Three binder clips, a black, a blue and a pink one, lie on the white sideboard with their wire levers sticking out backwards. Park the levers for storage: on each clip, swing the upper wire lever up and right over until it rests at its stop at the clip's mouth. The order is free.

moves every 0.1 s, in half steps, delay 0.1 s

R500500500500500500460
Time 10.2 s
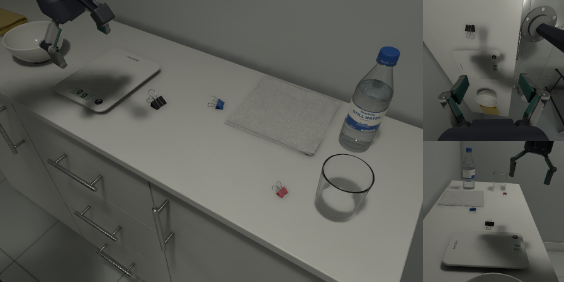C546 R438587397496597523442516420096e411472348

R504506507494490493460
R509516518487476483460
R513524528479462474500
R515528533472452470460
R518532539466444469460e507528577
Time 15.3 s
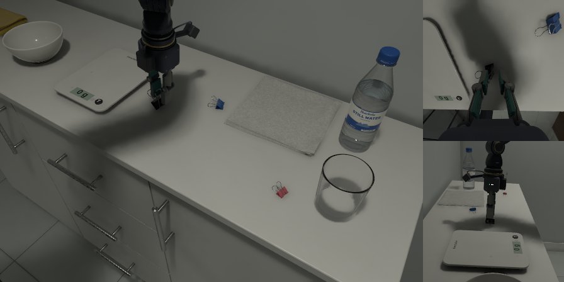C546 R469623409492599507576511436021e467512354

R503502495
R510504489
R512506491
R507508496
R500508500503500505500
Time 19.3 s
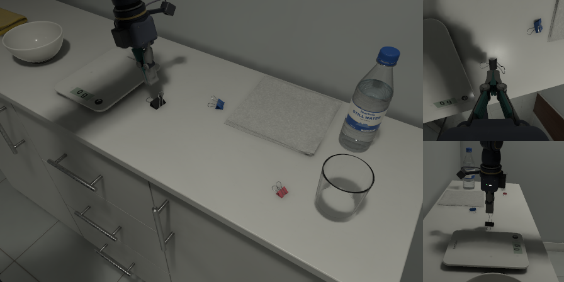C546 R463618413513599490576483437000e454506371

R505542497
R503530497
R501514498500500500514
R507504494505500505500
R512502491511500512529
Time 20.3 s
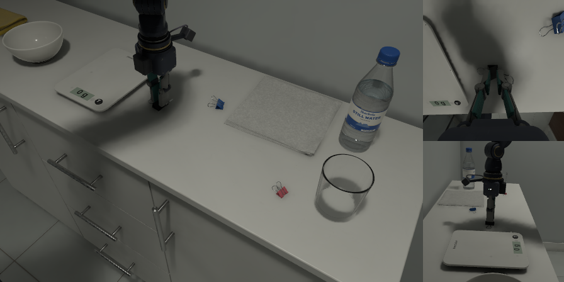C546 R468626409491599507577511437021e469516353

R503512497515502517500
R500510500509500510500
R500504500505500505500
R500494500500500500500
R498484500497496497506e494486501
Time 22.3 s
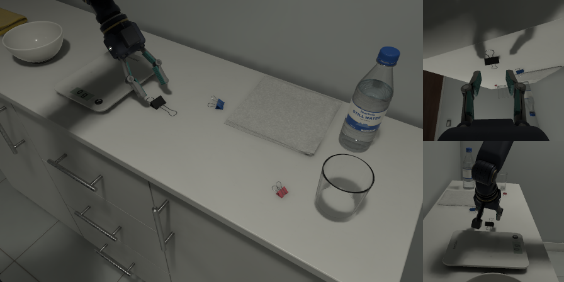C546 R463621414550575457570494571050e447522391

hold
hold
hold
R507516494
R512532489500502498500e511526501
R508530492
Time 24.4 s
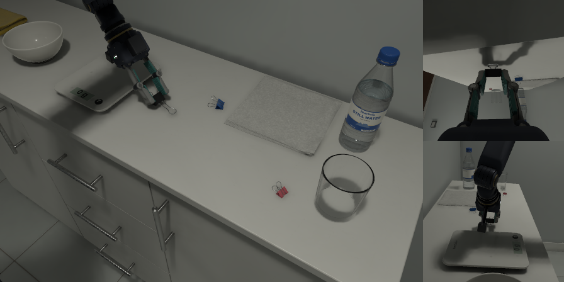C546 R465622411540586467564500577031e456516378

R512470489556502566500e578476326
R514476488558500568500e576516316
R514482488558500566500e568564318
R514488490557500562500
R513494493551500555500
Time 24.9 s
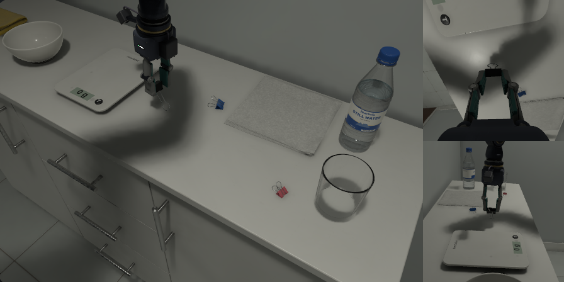C546 R468616408481597515564501576031e475524332

R509502494540502544500
R505510497523502525500
R502516500
R501514498
R503506497
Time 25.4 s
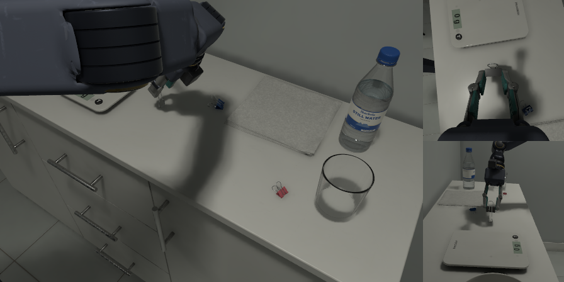C546 R470617407457582537565500576031e478540320

R508506492
R508506492
R506502492
R503496497495500497500
R499488502486500485500
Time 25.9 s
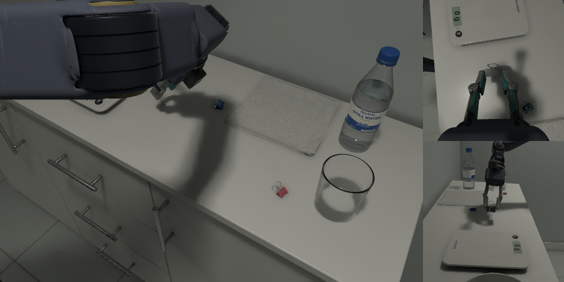C546 R472617406457582537565500576031e477540319

R491482506474500469500
R487490507461498458500
R488500509454498450500e465394622
R488508511451500444500
R486512512448500441500
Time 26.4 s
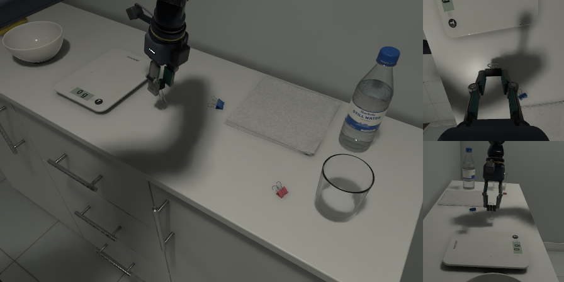C546 R469615407484598513564501577031e473519338

R487518514448500439500
R487524514449500436500e431520662
R487530514450500440500
R488532511453500446500
R489528507462498454500
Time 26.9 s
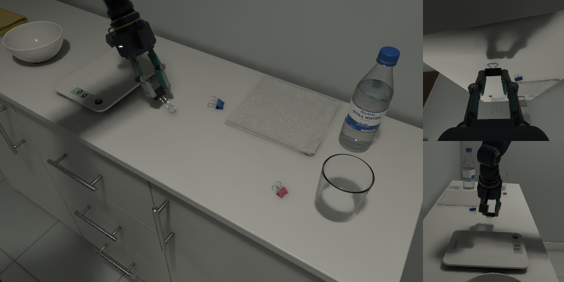C546 R466621411539586467564500576031e454516381

R491524506468498463500
R495520503482500478500
R496516501494500493500
R500510498
R500506498500500502515
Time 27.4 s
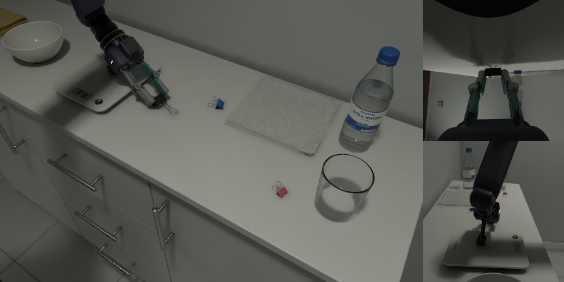C546 R464626412561562450564499577031e442531398

R500504500500500500500
hold
hold
hold
hold
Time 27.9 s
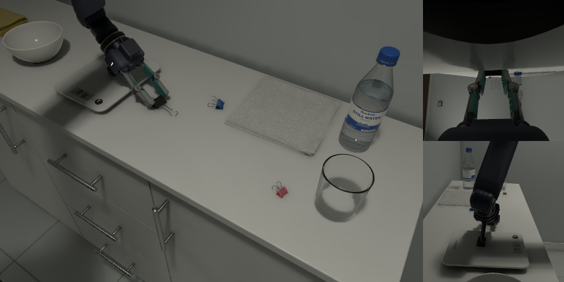C546 R464627412561562450564500577039e442532399

hold
hold
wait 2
R500494500
R500484500502502500468
R504472499516508490500
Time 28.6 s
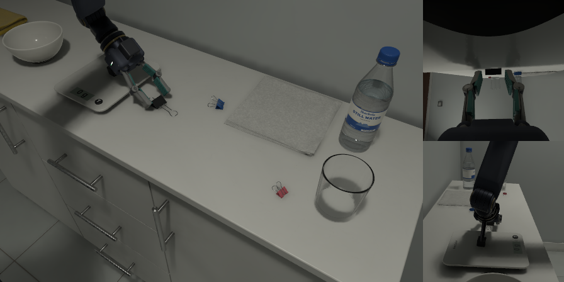C546 R464626412561562450564499577046e442532398

R510462500534514479500
R527456500549522473500
R543456499559526471500e511440462
R558468500565530471500e518450456
R566480500569532472500e520462458
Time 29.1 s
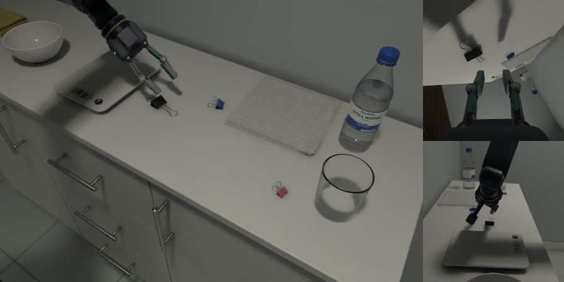C546 R472616412567566465571457555033e443518392

R569494497568532477500
R567506498565530482500
R553514499558526485500
R539520499547520490500
R520514499528510495500
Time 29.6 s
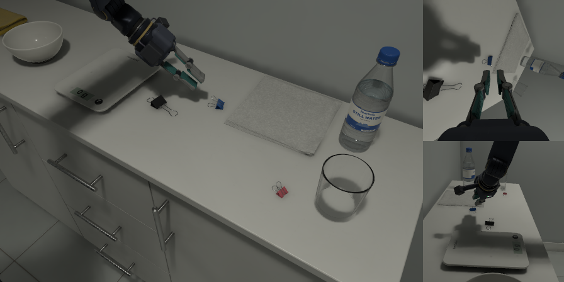C546 R489617412572568488568427495014e451513382

R506504499510504498500
hold
hold
R510518498498504500500
R519536495498508500500
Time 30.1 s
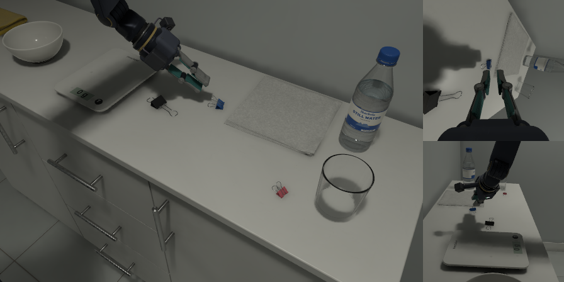C546 R490618412572568490567427490014e451513382

R527538493
R528530495
R520520497
R510510500500500500486
hold
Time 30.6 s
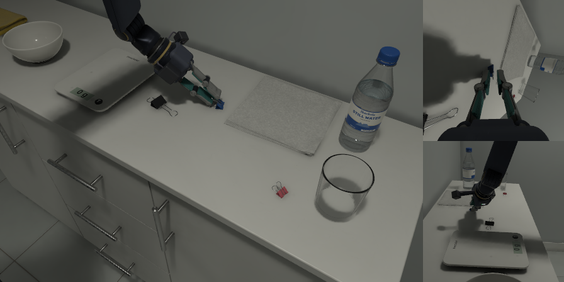C546 R497626411572568487567427489014e455521383

hold
hold
hold
hold
hold
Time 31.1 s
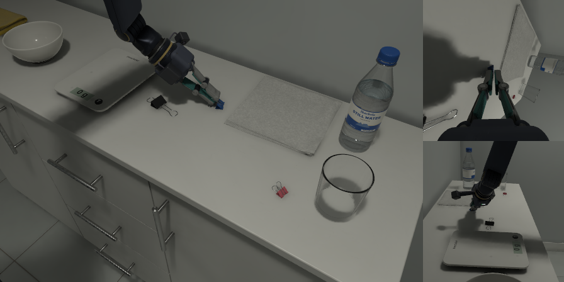C546 R497626411572568487567427489001e455521383

hold
hold
hold
R500500498501500504500
R503496497505500521500
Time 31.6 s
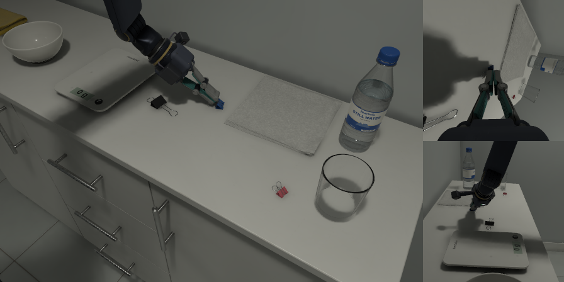C546 R497626411571569487568428488000e455521383

R510492498508500541500
R516492496510500557500e545476415
R518492498512500565500e557500399
R522494497513500569500e564534395
R522498497515500568500e563564408
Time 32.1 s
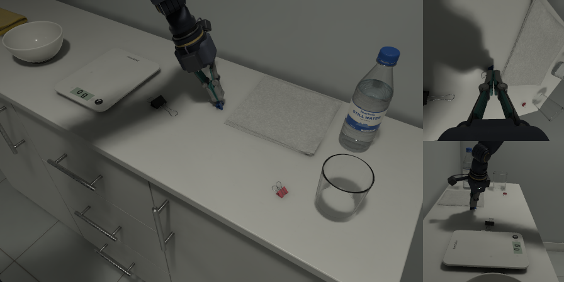C546 R500624410533594493593466483000e464517366

R519502495514500563500
R516506496511498551511
R508506498507498527500
R502506500502500508500
hold
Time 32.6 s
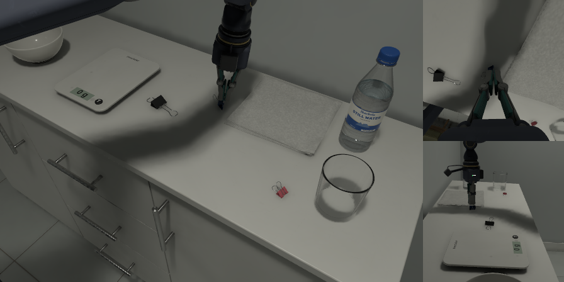C546 R504624409489599502598511483006e476534351

hold
R498500499
R500500500
R508504498
R512506497
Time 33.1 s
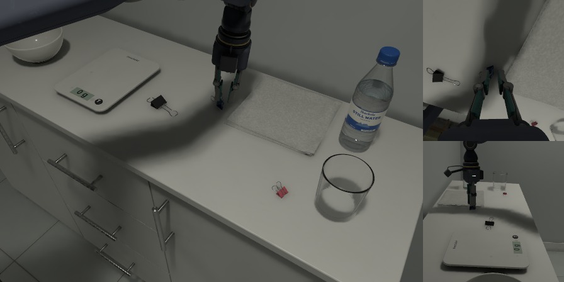C546 R505624409490599502598510483017e476534351

R510508498
R504508499500500502500
R498506500502500508500
R492504502501500514500
R492506502502500518500
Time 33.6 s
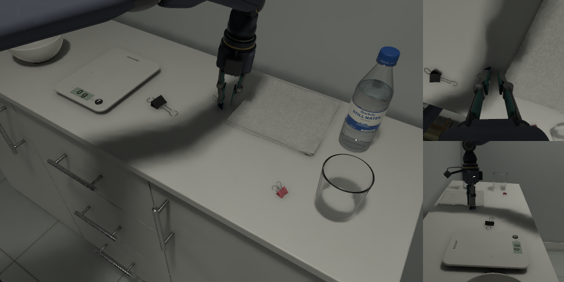C546 R506626409486599503597514483017e476537351

R492504502504498517500
R498498500
R506494499500500502500
R512494497
R512500497
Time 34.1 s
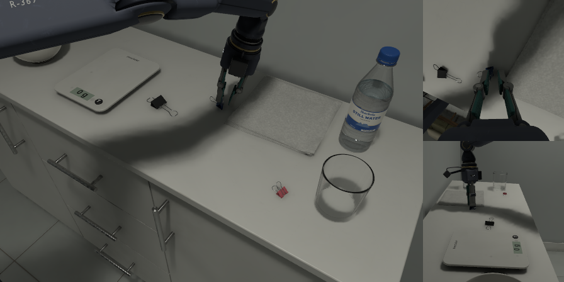C546 R506625409476597504596524483017e477542352

R508506498
R502508500
R496506501
R490506502500500502500
R488506503502500508500
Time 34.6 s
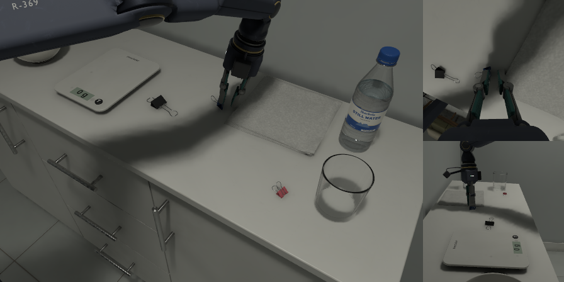C546 R506626409476597504596525484017e477543353

R490508502503500512500
R492510502501500514500
R494510501501500514500
R496506501502500510500
R496500501500500500500
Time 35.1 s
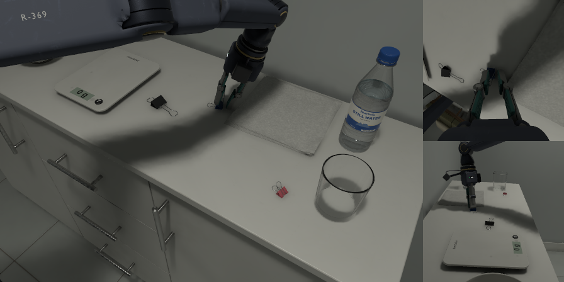C546 R504628409465594506592535484017e477548355

R494484501496500483500
R494466501494500467500
R496456499492500461500e490408478
R494458500492500461483
R483472504492500461500
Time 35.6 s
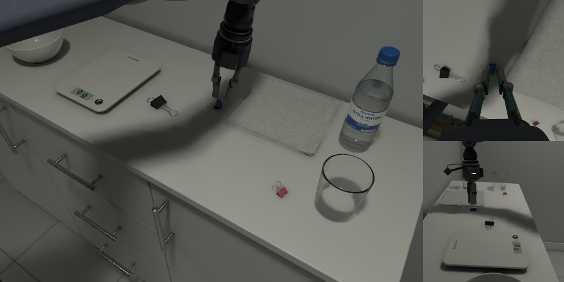C546 R503620410492600501598508483017e475530351

R470486505493500463500
R472494505494500467500
R483498504495500472500
R490500502498500482500
R496500501499500494500
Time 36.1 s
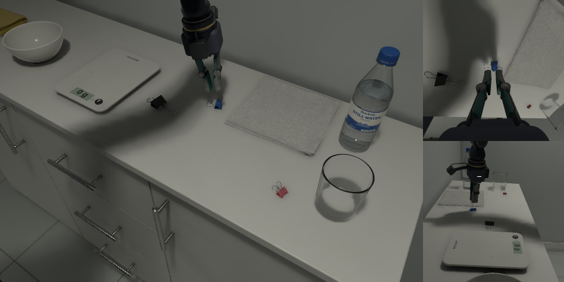C546 R497618411521598497596479483001e467515358

hold
R500500500
hold
hold
R503518497497500480500
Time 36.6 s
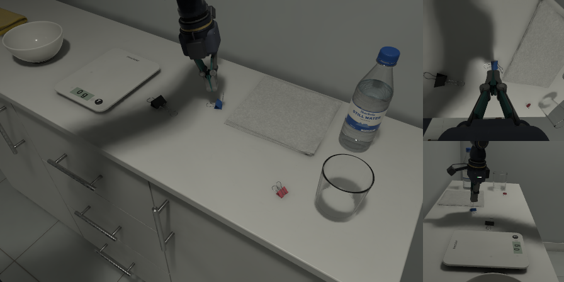C546 R497618411520598496596479483000e467515358

R507534496493500465500
R506534500496500474500
R504530501e502520516
R504522499
R504512499501500506510
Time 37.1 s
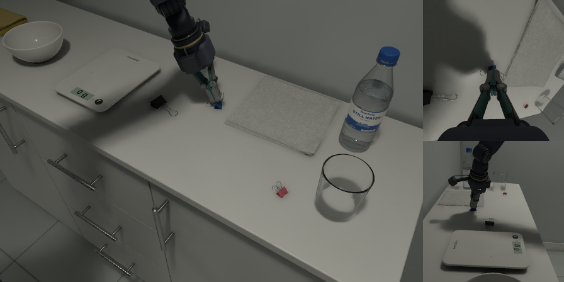C546 R498626410537593494591463484000e464516366

R510506498504500534500e540536445
R517502496511500561521e563570412
R521502495513500559500e550576428
R518504498511500543533e530568462
R514504499508500533500
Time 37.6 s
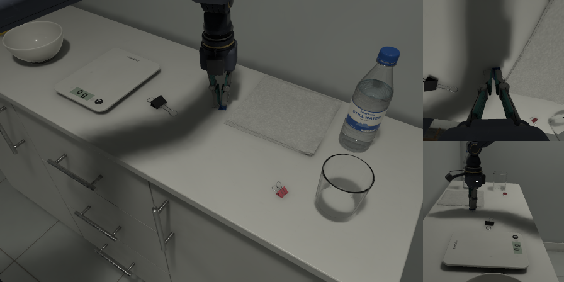C546 R502627410500600500598500483010e474529354

R516506496505500528500
R510506498504498524500
R502506500505500521500
R500506500504500516500
R500504500500500508500
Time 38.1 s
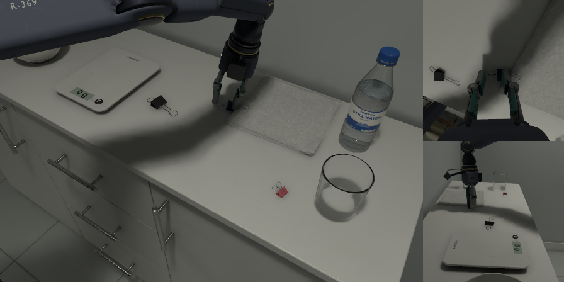C546 R505628409476597505596525483033e477543352

R498496500
R498486500499496496510
R498480500500482485500
R502480500502468475500
R500480500500454467500
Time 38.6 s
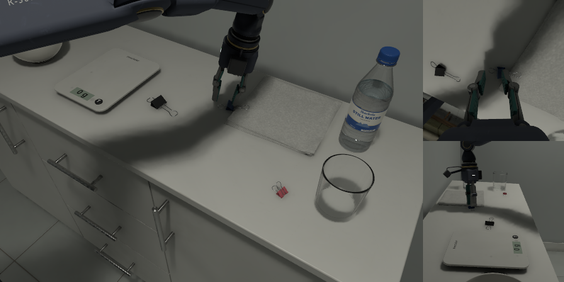C546 R505625409481598503598519492034e477540352

R500478500497444464500e490444492
R494476501492436461500e484442500
R490478500487432458500e478438512
R484484502481430457500
R481490505475430459500
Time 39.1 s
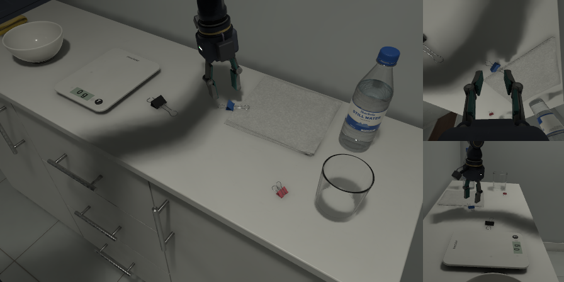C546 R504619409519598496586485548043e473524351

R479498505467434459500
R478506503463438460500e470484563
R484512504460444465500
R490516502461450468500
R492516502465460474500
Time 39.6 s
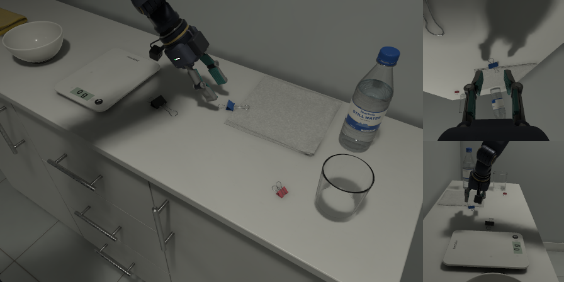C546 R498620410557581490536486592043e464517366

R496514501470470479500
R498508500481482488500
R500502500493494496500
hold
hold
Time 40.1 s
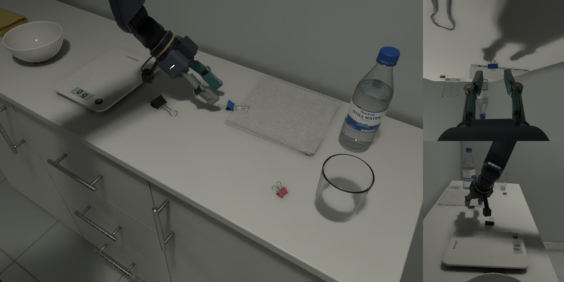C546 R498622410570571488517500599043e460520376

R525502492
R546502486500502500500
R534500489
R512500497
hold
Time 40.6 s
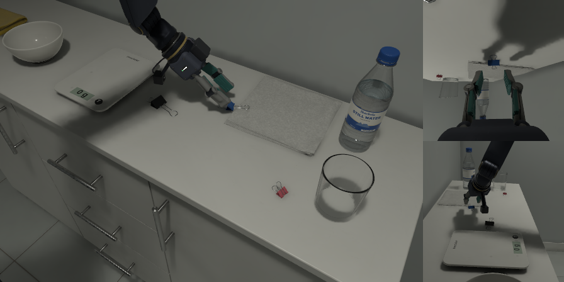C546 R504623409570571487518500598043e462521374

hold
R506516499
R510532498e514528499
R508530500
R502518501502500501476
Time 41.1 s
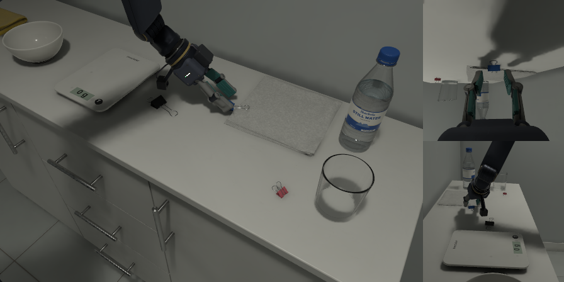C546 R506627408570571487518500598043e464525374

hold
hold
R500500500
hold
hold
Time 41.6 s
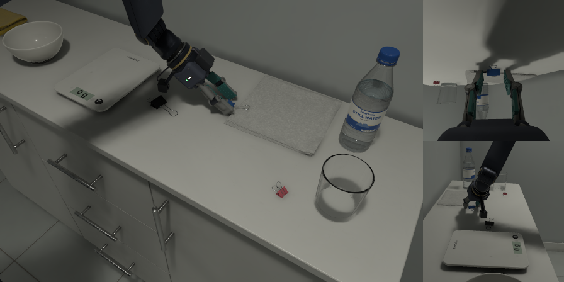C546 R506628408569571488518499598038e464526374

hold
hold
hold
hold
R500498500500502502500
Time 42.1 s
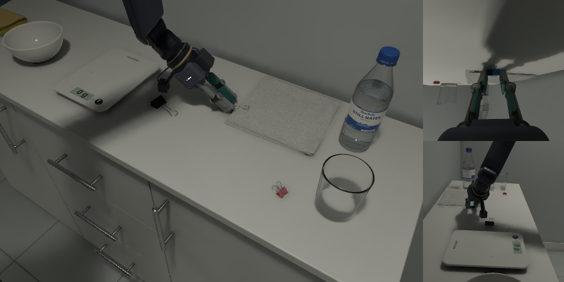C546 R506628408569571488518499598024e464526374

R502484500502508516500
R506468499506516532500
R510468500513524542500
R510476500517528549500
R510480500522530556500e538520429
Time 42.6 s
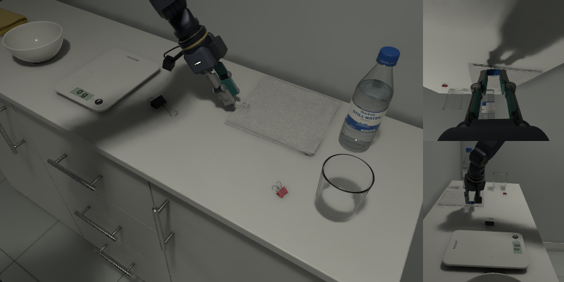C546 R508622408542589485534500594024e468521364

R509484496527534559500e540540422
R511486493534536560500
R511490493537536559500
R508494492541534556500
R506496490544534551500
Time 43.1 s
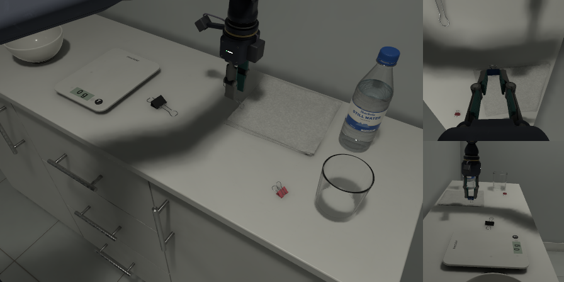C546 R510618407486598511563500577024e477535344

R504500491542532545500
R504502491540528537500
R502504493536526530500
R500506494531522525500
R500512498518512514500
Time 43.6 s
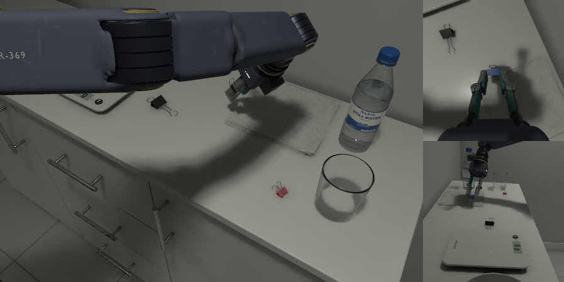C546 R511619405463578550581500558024e479551328

R500518498
R500514498
R503506495
R506506490
R507506488
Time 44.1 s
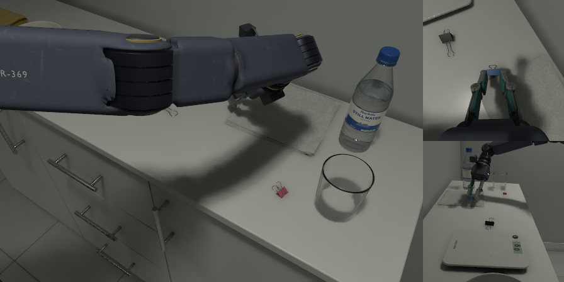C546 R512620404462576554582500557024e479554328

R506502490
R503496497495498497500
R497482505485492489500
R490470511472484478500
R487474516461476468500e497428546
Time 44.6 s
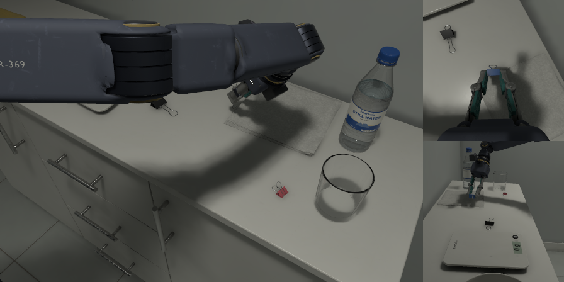C546 R512617404466584542578500562024e479546331

R484486517455472462500
R482496517453468454500
R480500517454466448500
R476506518457466443500
R473510517458466440500
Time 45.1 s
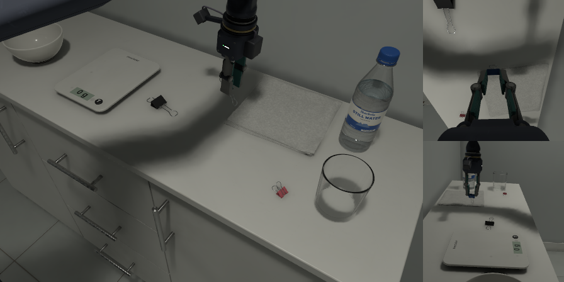C546 R506616408505600498556499583024e473526350

R473516515464466437500e453452592
R472522513467466436500e451472593
R473526509472468439500
R477526508480470443500
R479526505485474450500
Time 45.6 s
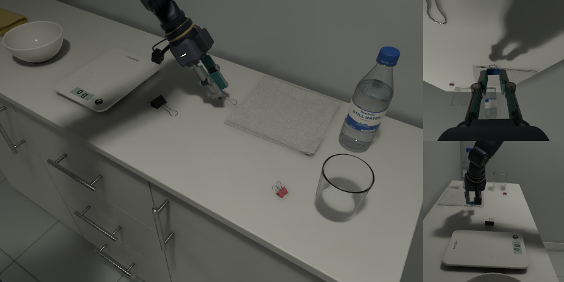C546 R500621411557580482530500595024e463519371

R483526504490480459500
R490522502496488476500
R498514500
R500508500
R500506500500502500515
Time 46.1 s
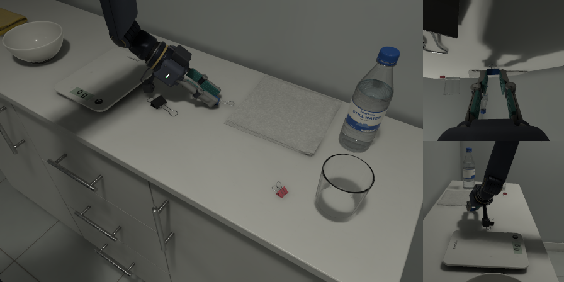C546 R497627412577562487518499598024e456526384

R500504500
hold
hold
hold
hold
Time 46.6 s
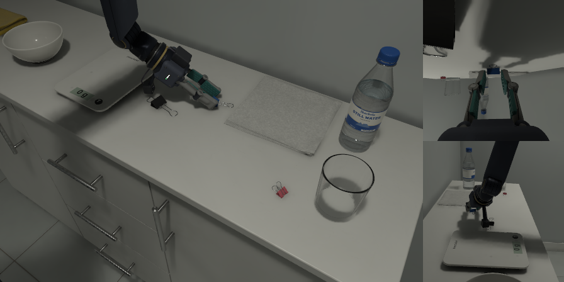C546 R497627412577562486518499598039e456526385

hold
hold
hold
hold
hold
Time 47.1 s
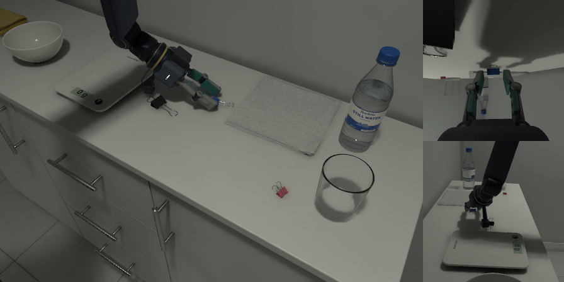C546 R497627412577562486518499598039e456526385

hold
hold
hold
hold
R500494500
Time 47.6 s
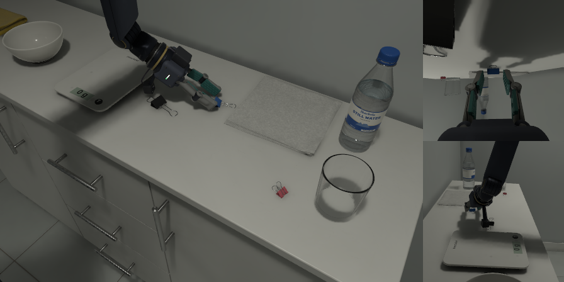C546 R497627412577562486518499598039e456526385

R502484500502502501475
R504464493514516499500e505472478
R508446482528532497500
R515442461540546494500
R526446438545556491500
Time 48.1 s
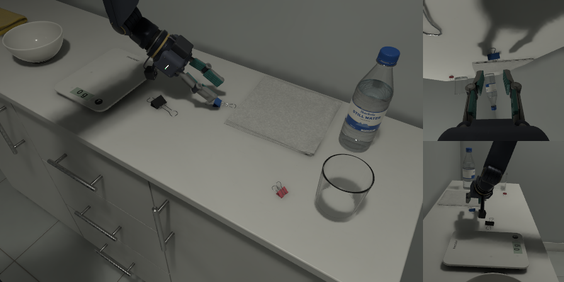C546 R498618409575564483534485593038e457520380

R535456417549562488500
R540468405552566487500
R545482398554570484500e523478428
R546492394553574481500e525488428
R546502394552574477500e523498435
